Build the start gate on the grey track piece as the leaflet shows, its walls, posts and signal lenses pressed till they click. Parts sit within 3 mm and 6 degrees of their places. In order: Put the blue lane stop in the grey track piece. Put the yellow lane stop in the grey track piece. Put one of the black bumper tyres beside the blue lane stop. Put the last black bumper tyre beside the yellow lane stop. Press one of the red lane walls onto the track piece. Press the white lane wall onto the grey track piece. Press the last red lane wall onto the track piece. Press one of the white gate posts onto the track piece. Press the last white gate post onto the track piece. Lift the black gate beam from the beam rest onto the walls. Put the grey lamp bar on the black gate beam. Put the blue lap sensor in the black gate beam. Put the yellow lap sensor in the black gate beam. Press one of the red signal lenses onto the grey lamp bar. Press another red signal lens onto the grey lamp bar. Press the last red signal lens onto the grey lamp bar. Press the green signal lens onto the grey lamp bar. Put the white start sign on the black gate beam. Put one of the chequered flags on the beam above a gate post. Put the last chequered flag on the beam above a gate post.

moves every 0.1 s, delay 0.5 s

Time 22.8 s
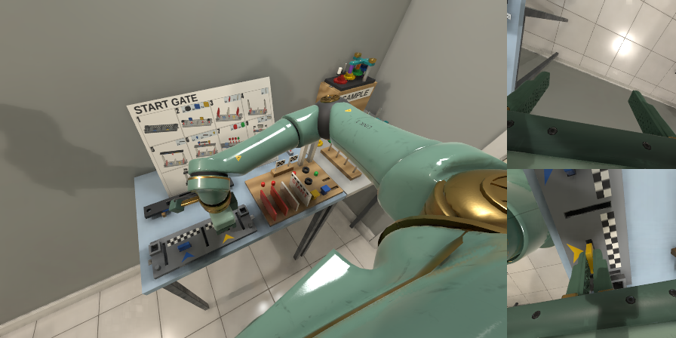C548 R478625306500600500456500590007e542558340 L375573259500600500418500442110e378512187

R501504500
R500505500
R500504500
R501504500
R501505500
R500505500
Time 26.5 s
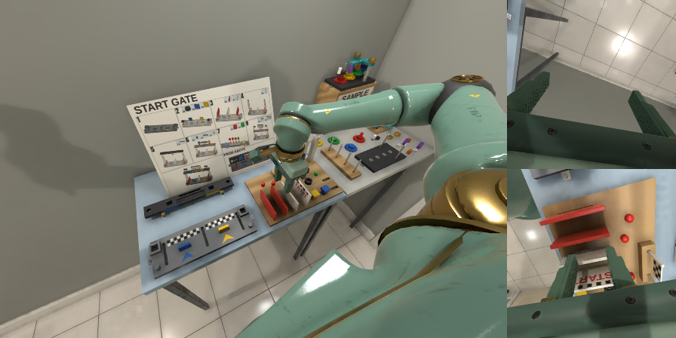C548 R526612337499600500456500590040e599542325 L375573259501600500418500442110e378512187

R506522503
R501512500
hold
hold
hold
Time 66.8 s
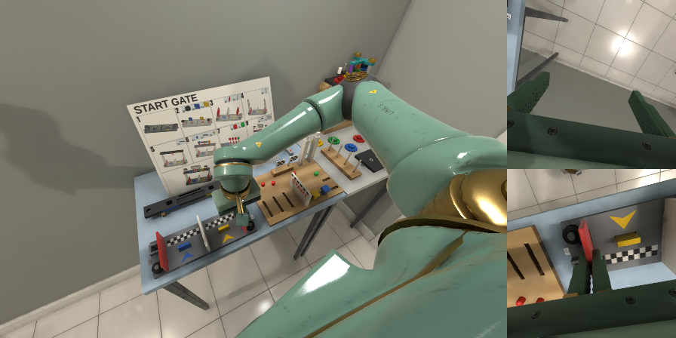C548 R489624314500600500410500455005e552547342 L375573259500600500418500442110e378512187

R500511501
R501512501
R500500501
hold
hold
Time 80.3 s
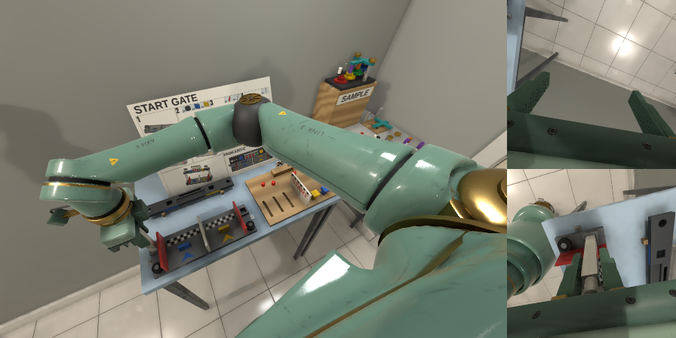C548 R434609293500600500456500590023e499547324 L375573259500600500418500442110e378512187

R548490533500500500507
R551497534e553500525
R551499535e555502521
R551499535
R551499535
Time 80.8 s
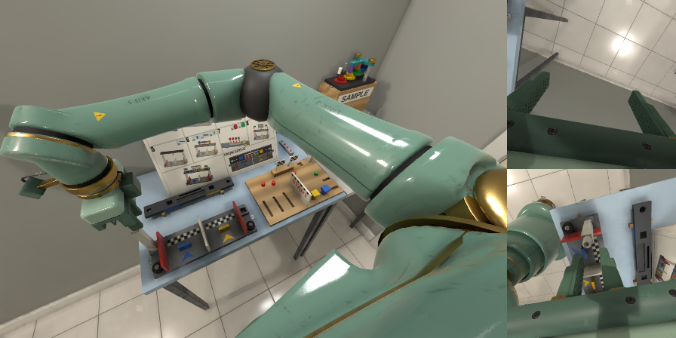C548 R441590298500600501456499590023e509535331 L375573259501600500418500442110e378512187

R552498535
R552499535
R552499535
R551499535
R551499535
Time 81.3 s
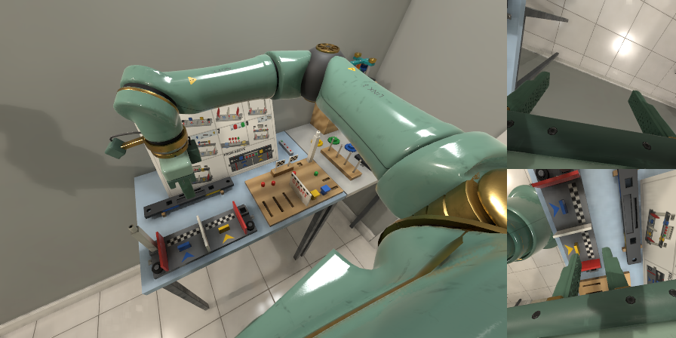C548 R467588316499600501456499590030e539534342 L375573259501600500418500442110e378512187

R552499535
R552498535
R551498535
R551499535
R552499535
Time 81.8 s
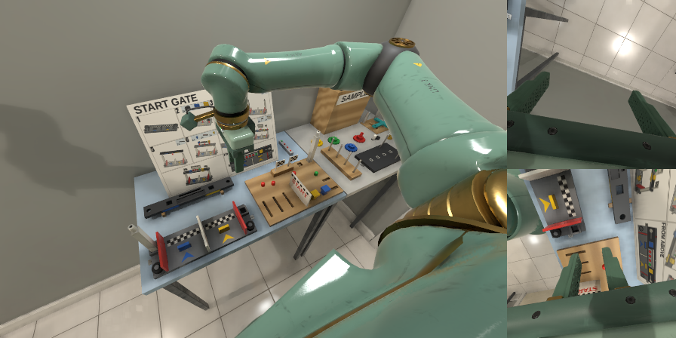C548 R493588335499600500456499590030e569533340 L375573259501600500418500442110e378512187

R552499536
R552499536
R551499535
R550499534
R544504530
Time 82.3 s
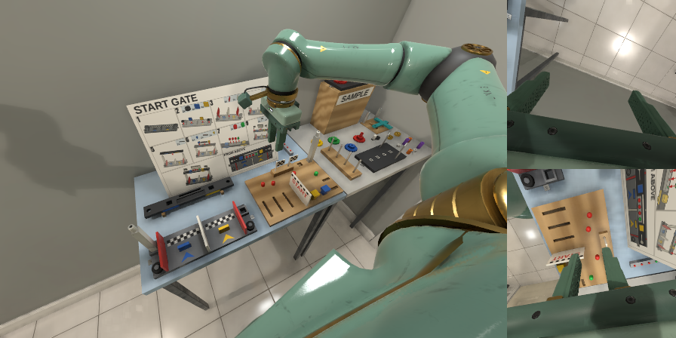C548 R519587353499600500456500590030e590534331 L375573259501600500418500442110e378512187

R536510524
R523515516
R511517507
R504513502
hold
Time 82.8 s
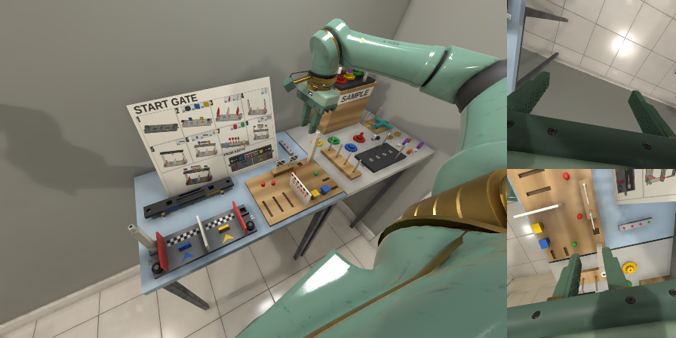C548 R544586371499600500456500590030e600536324 L375573259500600500418500442110e378512187

hold
hold
R500507500
R500515500
R501523499
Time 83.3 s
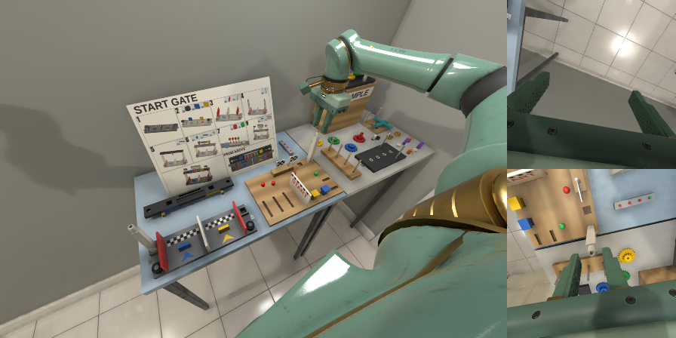C548 R552592377500600500456500590030e601537323 L375573259500600500419500442110e378512187

R501527499
R500528499500500500500
R500526500
R500521500
R500515500
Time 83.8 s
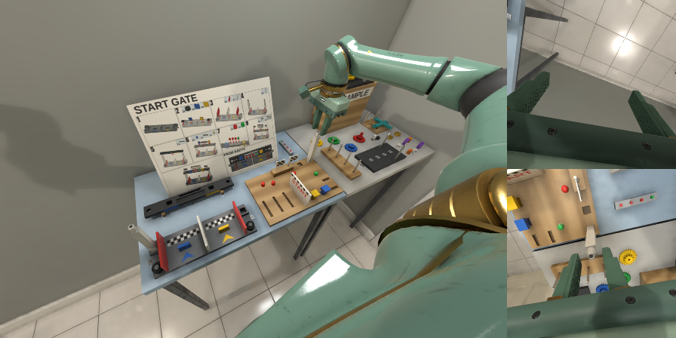C548 R552597377500600500456500590030e601538323 L375573259500600500418500442110e378512187

R500508499
hold
hold
R500499500500500500470
hold
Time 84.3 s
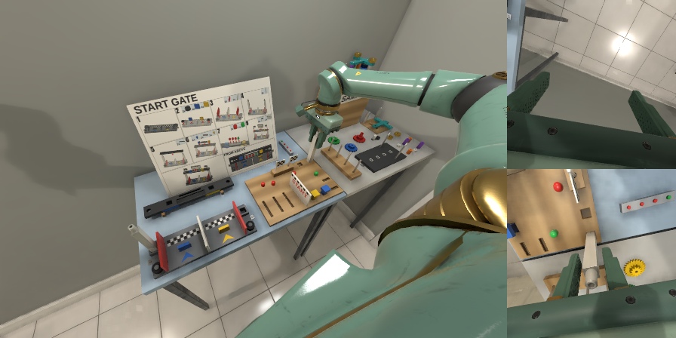C548 R552610377500600500456500590030e600541324 L375573259500600500418500442110e378512187

hold
hold
R501498499
R500490499
R499479499
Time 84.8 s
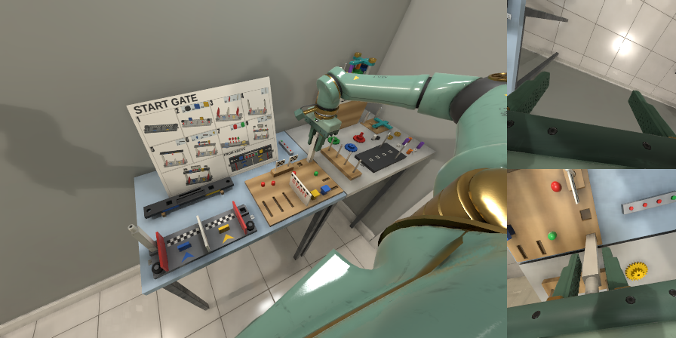C548 R552612377500600500456500590015e600541324 L375573259500600500419500442110e378512187

R496467496
R491458491
R479460481
R468468471e496491504
R459483464e492492507
R456495460
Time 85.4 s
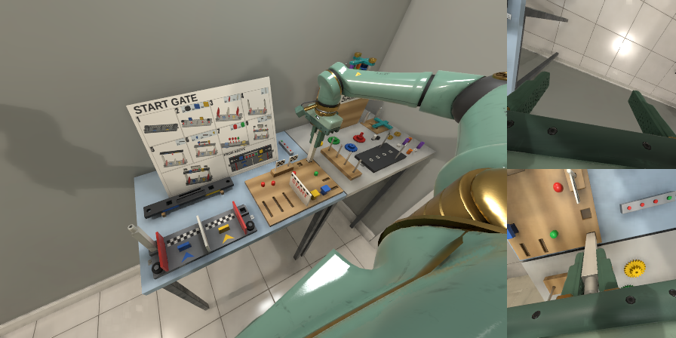C548 R552606377500600500456500590015e601540323 L375573259500600500419500442110e378512187

R455503458
R455506459
R454507459
R454507459
R454507458
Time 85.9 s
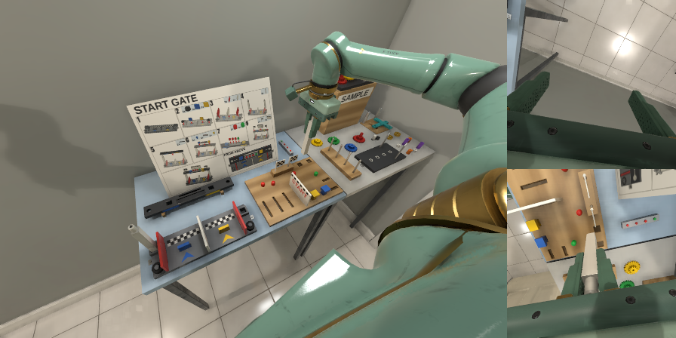C548 R538591364500600501456499590015e598536326 L375573259500600500419500442110e378512187

R455507458
R456507459
R457508461e452502515
R464512467
R472516474
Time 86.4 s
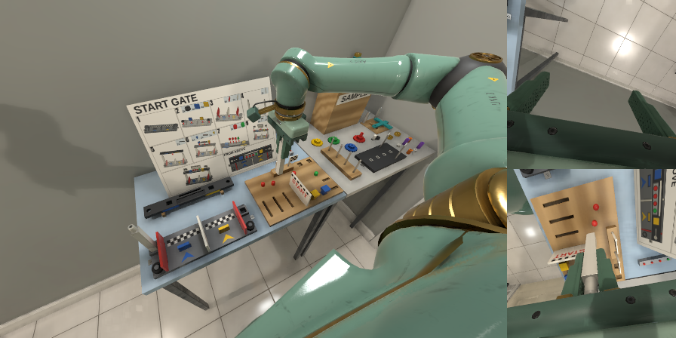C548 R514594342501600500456500590015e584536334 L375573259500600500418500442110e378512187

R484518485
R494517494
R499510498
hold
R500500500
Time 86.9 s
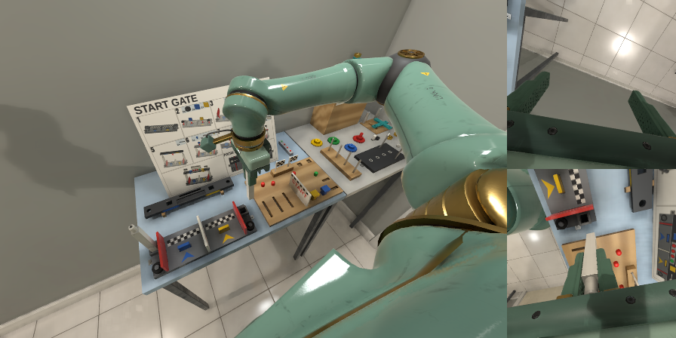C548 R494599324501600500456500590015e562539342 L375574259500600500419500442110e378513188

hold
hold
R501501499
R501503499
R501505500
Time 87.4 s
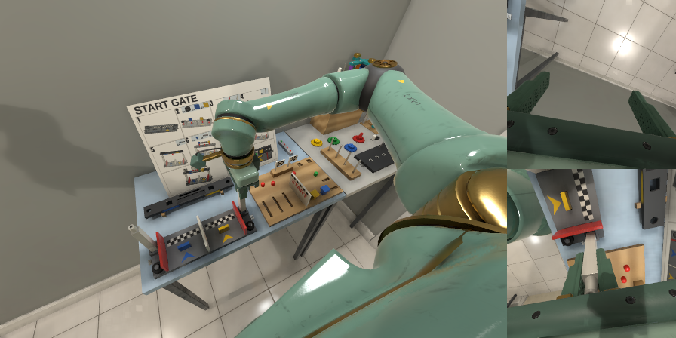C548 R491605321500600500456500590015e560542342 L375574259500600500418500442110e378513187

R500505500
R500505500
R500505499
R501506500
R500506500
R500505500
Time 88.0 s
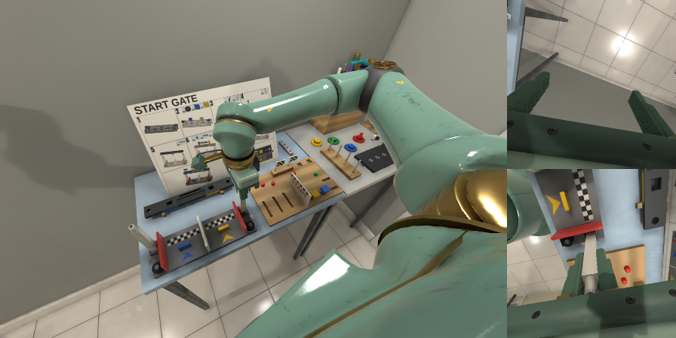C548 R491606321500600500456500590015e560543342 L375574259500600500419500442110e378513187

R501505500
R501505500
R500505500
R500505500
R501506500
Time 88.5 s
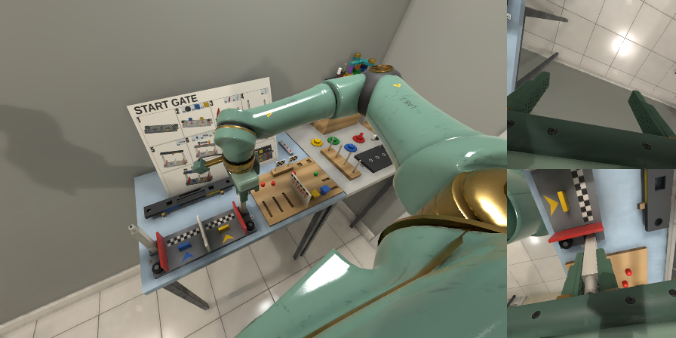C548 R491609321500600500456500590015e560544342 L375574259500600500418500442110e378512187

R501508500
R501510500
R501511500
R501513500 L500500501
R501514500
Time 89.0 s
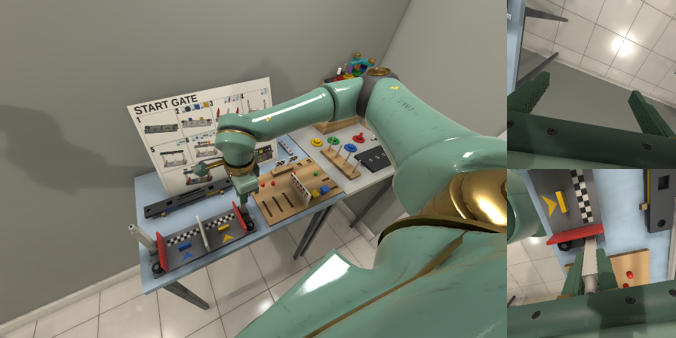C548 R491611321500600500456500590015e560545342 L375574259500600500419500442110e378513188

R500500501
hold
hold
hold
hold
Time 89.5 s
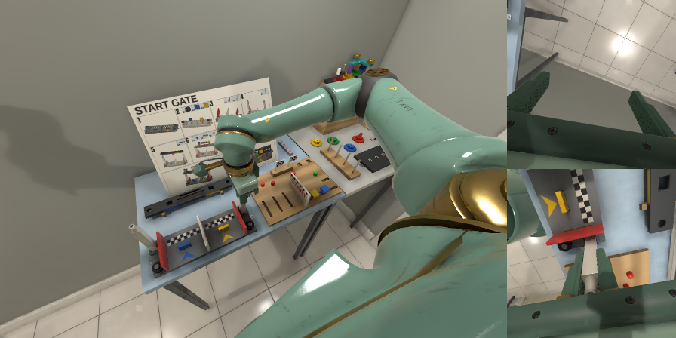C548 R491612322500600500456500590015e559546342 L375574260500600500419500442110e377513188

hold
R501500500500500500510
R501500500500500500508
hold
hold
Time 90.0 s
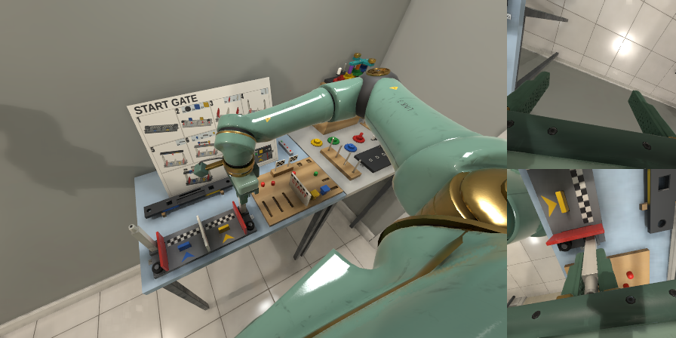C548 R491611321500600500456500590015e560545342 L375574259500600500418500442110e378513188

R500495499
R500486499
R500473500
R500462500
R496456501
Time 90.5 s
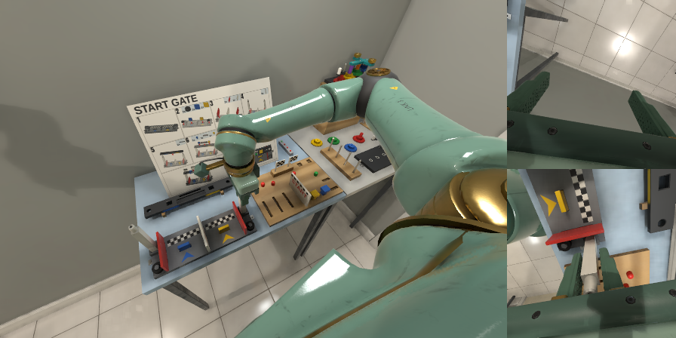C548 R491612321500600500456500590023e560545342 L375574259500600500419500442110e378513187

R488456503
R474470507
R459494512
R450513516500500500529
R447520517
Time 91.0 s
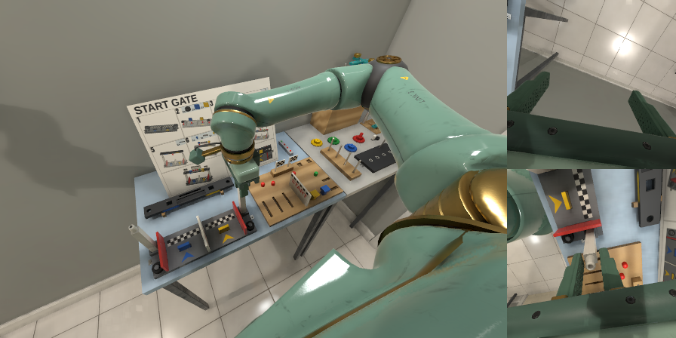C548 R491597322500600500456500590023e560538342 L375574259500600500419500442110e378513187

R449524516
R452529515
R458537513
R467543511
R477545508
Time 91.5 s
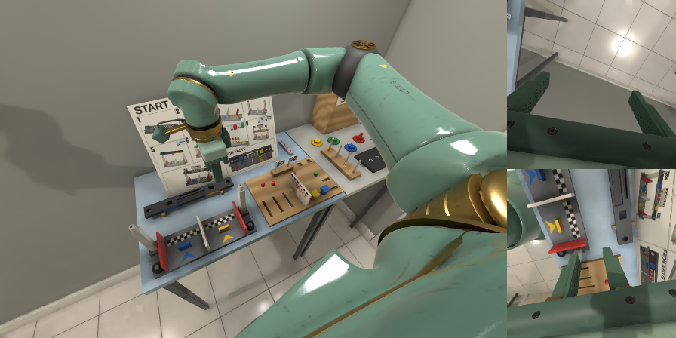C548 R473593327501600500456501590047e546534342 L375574259500600500419500442110e378512187

R487543504
R495535501
R499526501
R501516501
R501507500
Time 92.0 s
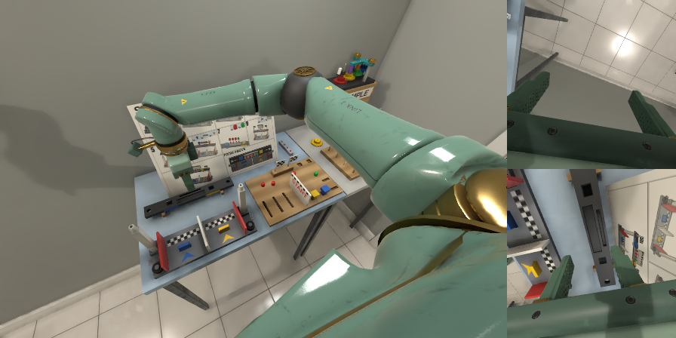C548 R450613334501600499456501590052e521546337 L375574259500600500419500442110e378512187

hold
hold
R500507499
R500514499
R500516499
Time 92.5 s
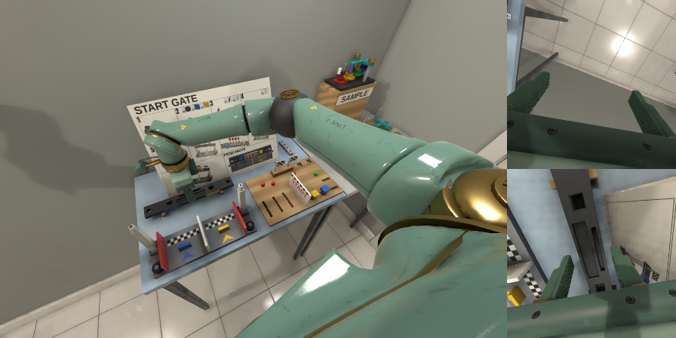C548 R448624335500600500456500590052e519553335 L375574259500600500418500442110e378513187

R500512500
R501507500
hold
hold
R500502501500500500460
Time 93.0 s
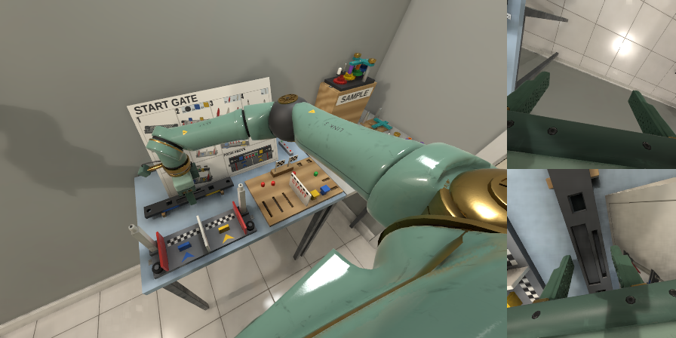C548 R448629335500600500456500590052e518556334 L375574259500600500419500442110e378513187

R500502501500500500460
R501502500499500500460
R501500500499500500490
R501499500500500500490
R500490499500500500490
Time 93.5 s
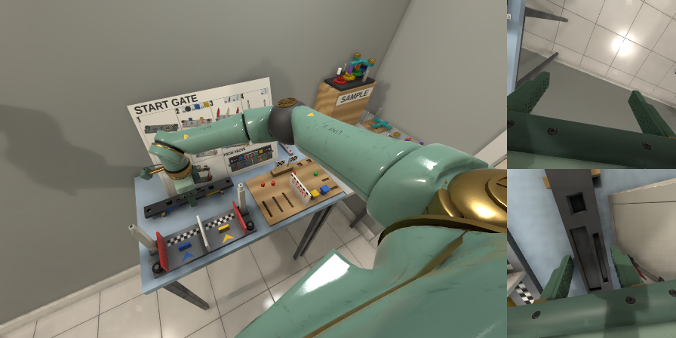C548 R448630335500600500456499590050e518557334 L375574259500600500419500442110e378513188

R501477498
R503461493
R507451487
R512447477
R517448468e514475507
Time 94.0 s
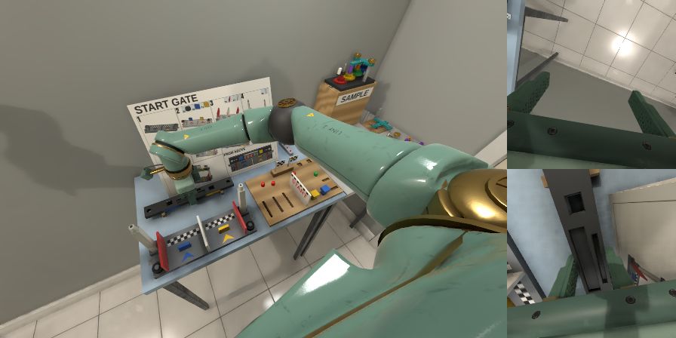C548 R448629334500600500455500590037e518556334 L375574259500600500418500442110e378513187

R520453461e513478505
R521458458
R521467459
R518478465
R512496478
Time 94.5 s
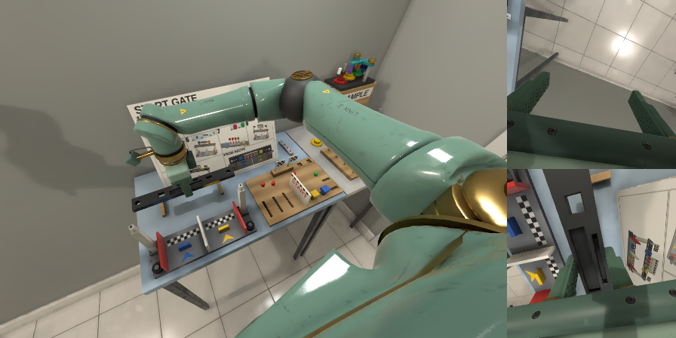C548 R453606326499600501455499590037e524543338 L375574259501600500418500442110e378513187

R505509490
R502510497
hold
R501500499
hold
